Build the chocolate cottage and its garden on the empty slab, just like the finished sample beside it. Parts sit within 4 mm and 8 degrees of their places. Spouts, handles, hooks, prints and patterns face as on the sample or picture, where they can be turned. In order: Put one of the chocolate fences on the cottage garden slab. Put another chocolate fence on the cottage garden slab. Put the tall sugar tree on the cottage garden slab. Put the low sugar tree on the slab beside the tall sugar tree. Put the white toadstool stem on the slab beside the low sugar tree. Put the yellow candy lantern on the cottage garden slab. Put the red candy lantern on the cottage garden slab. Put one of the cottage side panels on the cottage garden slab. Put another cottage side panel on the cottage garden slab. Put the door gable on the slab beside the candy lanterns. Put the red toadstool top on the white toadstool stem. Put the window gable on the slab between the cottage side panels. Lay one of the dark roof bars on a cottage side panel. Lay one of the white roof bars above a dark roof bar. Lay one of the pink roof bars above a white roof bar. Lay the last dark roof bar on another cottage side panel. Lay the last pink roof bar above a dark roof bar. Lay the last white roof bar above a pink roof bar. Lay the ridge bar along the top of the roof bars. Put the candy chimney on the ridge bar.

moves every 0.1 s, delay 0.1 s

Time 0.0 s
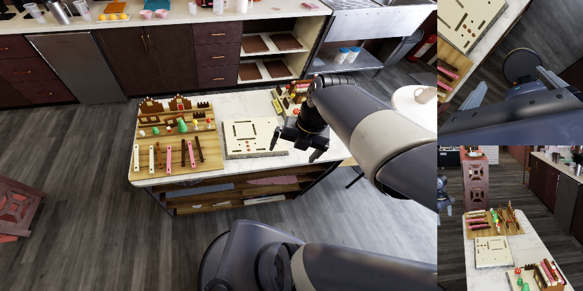C556 R556618322499600500593501464110e547526245

hold
B501503503
B503511510
B506523520
R498500501 B509534530
B512544539
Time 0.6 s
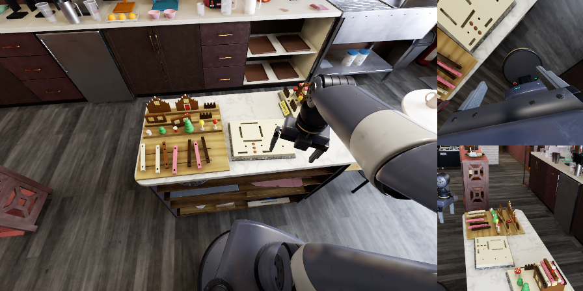C556 R556618322499600500593501464110e546526245

B514551546
B515557551
B515562556
B515564559
B515562557
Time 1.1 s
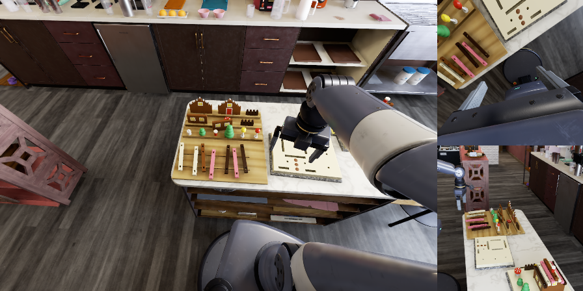C556 R556618322500600500593500464110e547526244

B515562556
B514557551
B513549544
B511540537
B509531528
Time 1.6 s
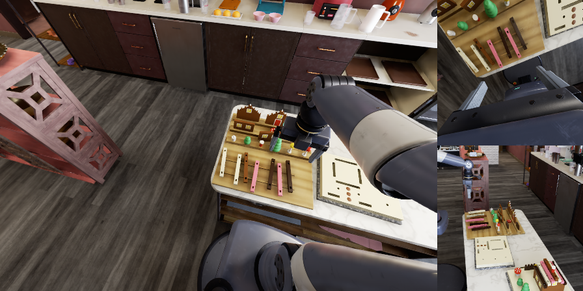C556 R557618322500600500593500464110e547526244

B506521519
B503510509
hold
hold
hold
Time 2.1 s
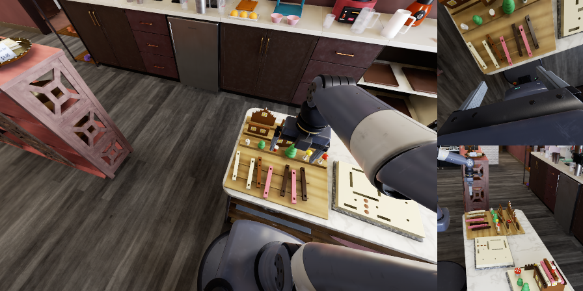C556 R556618322499600500593501464110e547526245

hold
hold
hold
R505498504
R511497509500502500460
R518503515500508500460
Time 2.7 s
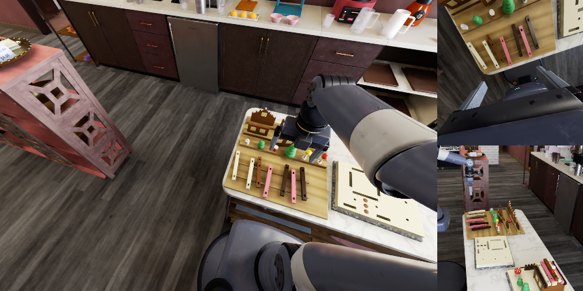C556 R558617323499600500593501464110e547526247

R524511519500514500460
R526517522500518500460
R525518522500519500460
R524519520500519500460
R524520520501519499460
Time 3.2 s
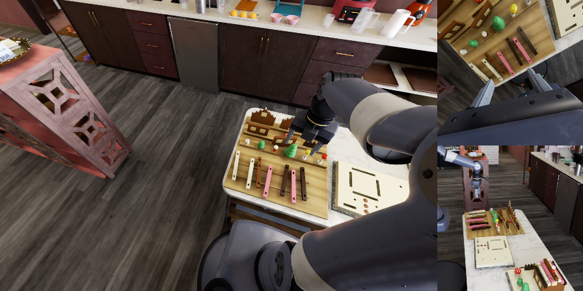C556 R570624334499600500579501438065e552528263

R523520520501519499467
R523519520500519500500
R524520520500520500500
R523520520501520500500
R523520520501519499500
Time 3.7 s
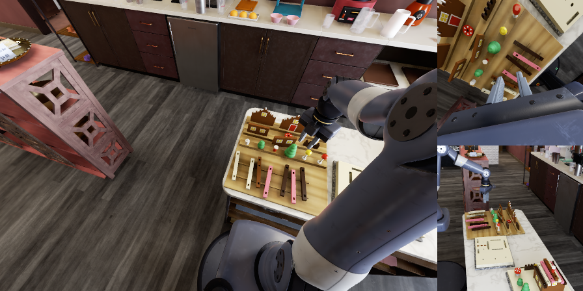C556 R583636345499600500551500414028e560534279

R523519519500519499500
R523520520500519500500
R523520520501519500500
R524520520501519500500
R523520519500519500500
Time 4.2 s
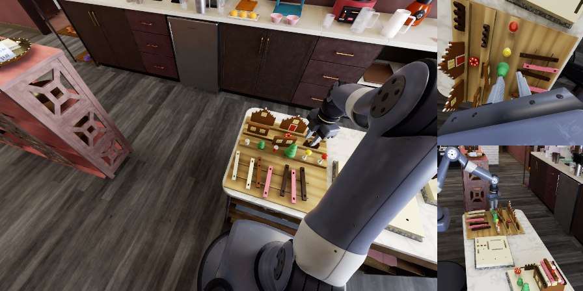C556 R595647357499600500517500401028e569543293

R523521519500519500500
R522520519501519499500
R517516515501515499500
R513513511500511500500
R512511509500510500500
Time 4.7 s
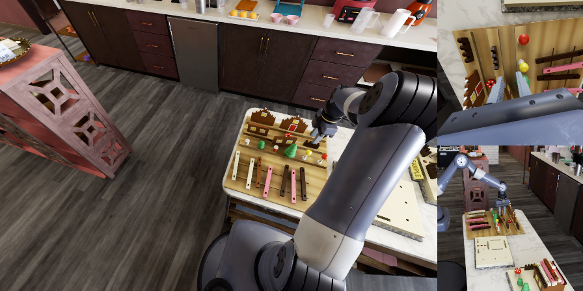C556 R606657366499600500484500401028e576554303

R512512509501510499500
R513516511501509499500
R514520512500507500500
R510517508500504500500
R504510503
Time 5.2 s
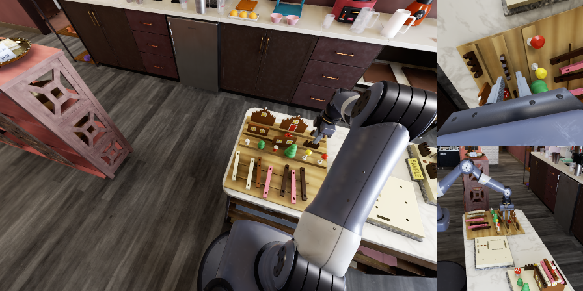C556 R613666372499600500469500405028e581563309

R501504500
hold
hold
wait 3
R500498498
hold
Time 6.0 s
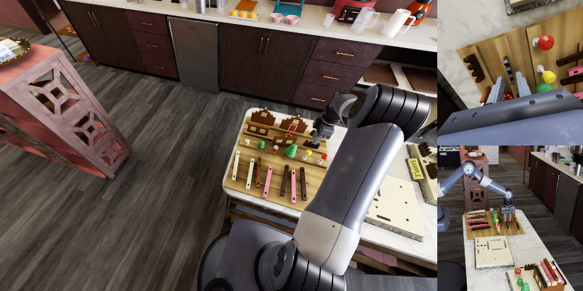C556 R614668373500600500468500405028e581563310

hold
hold
R501507499
R502515499
R501524498
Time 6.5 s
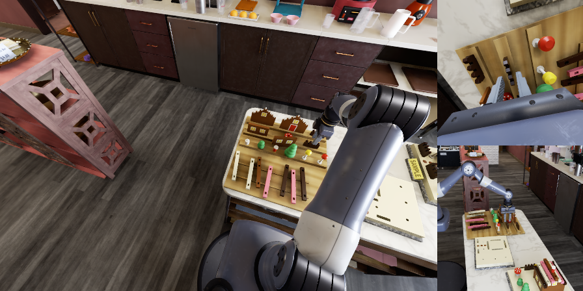C556 R615671373500600500468500405028e582565311

R500526499501500501480
R500519499
R501507499
hold
hold
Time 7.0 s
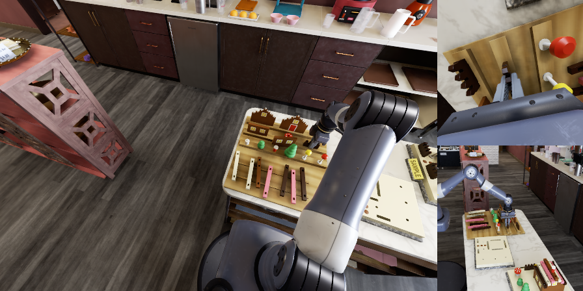C556 R615679373499600501468501405010e584569313

R500490499
R500479498500500499497
R501466496
R503458493
R510455482500501501500
R516461470
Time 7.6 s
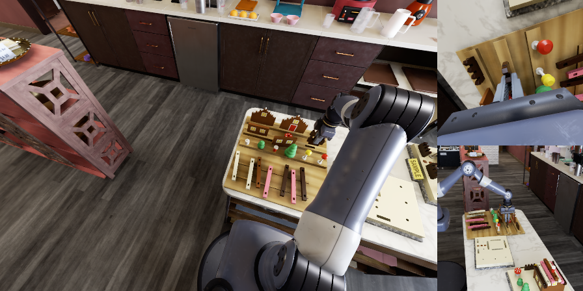C556 R616664371500600501468501405010e582559305

R522473459500501500500
R524487453
R525499451499501500500
R526505450
R526508451500501500500
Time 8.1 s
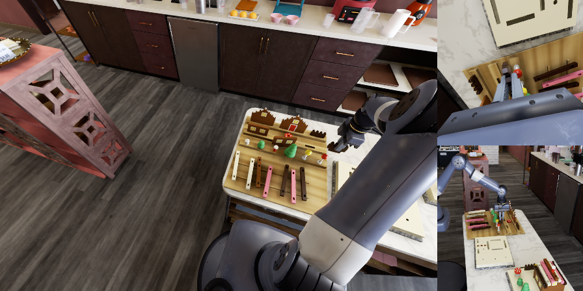C556 R629655347499600501466501406010e586549291

R526508451500501500500
R525509450
R525509450500501500500
R526509450500502500500
R526509450
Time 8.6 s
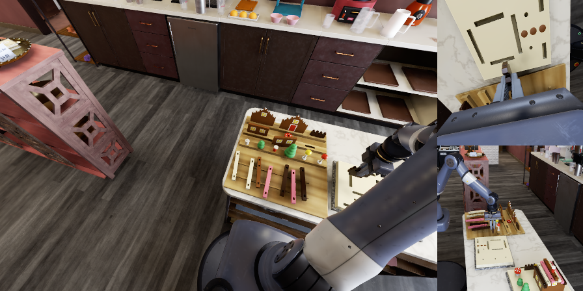C556 R643660321499600502465501407010e594547279

R525510452499501500500
R525511453
R524513454500501500500
R521514459
R515514470
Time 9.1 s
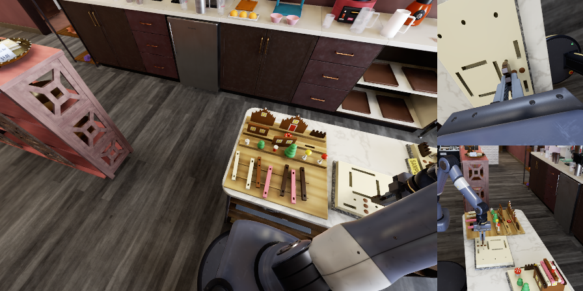C556 R657667295499600502463501407010e603550269

R509513481
R504509491
hold
R500500500
hold
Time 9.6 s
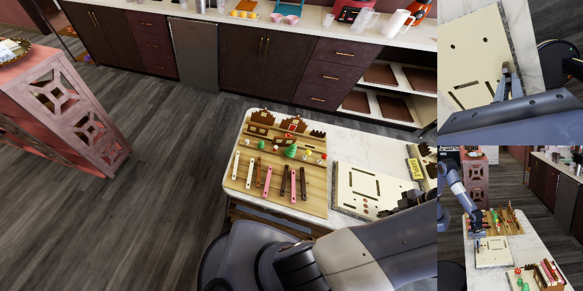C556 R661672288499600501463501407010e607552267

hold
hold
hold
hold
R499500500
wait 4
R499499500
hold
hold
hold
R500502500
R501505500
R501506500
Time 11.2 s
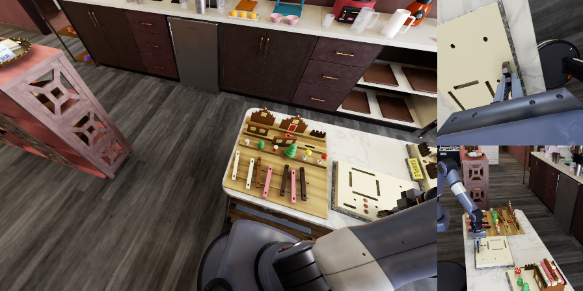C556 R661673288499600501463501407010e607553267

R500506500
R499508500500500500500
R499509500
R499508500
R499506500
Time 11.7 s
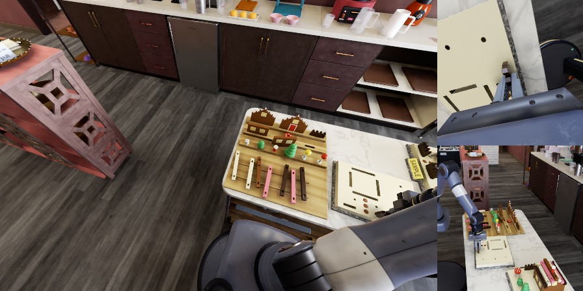C556 R661677288499600501463500407010e610555268

hold
hold
R499501500500500500512
hold
hold
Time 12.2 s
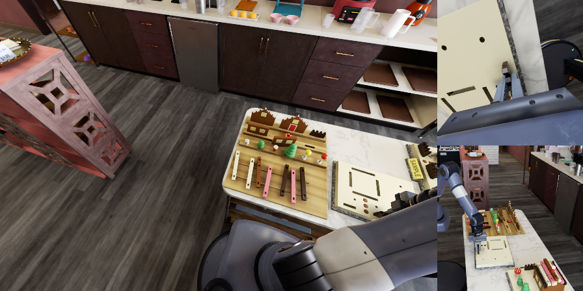C556 R661679288499600501463500407016e610556269

R500499499
hold
hold
hold
R499491500
R499483502
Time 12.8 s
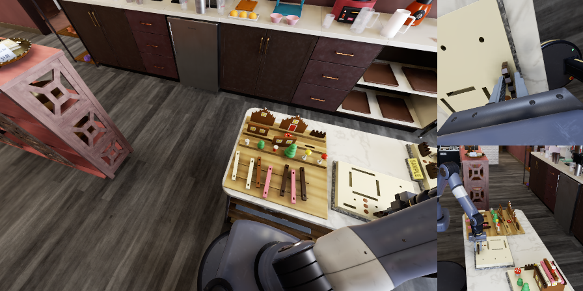C556 R661678288499600501463500407022e609555268

R497474509
R493469519500500500506
R488476534
R485488546500499500500
R483495552
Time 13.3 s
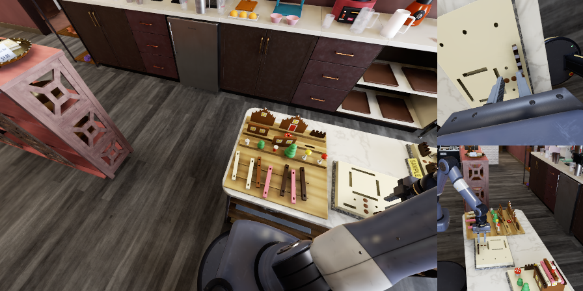C556 R656666302499600501463501407028e602550273

R482497553500499500500
R483498553
R482498554501499500500
R483498553501499500500
R483498553500499500500
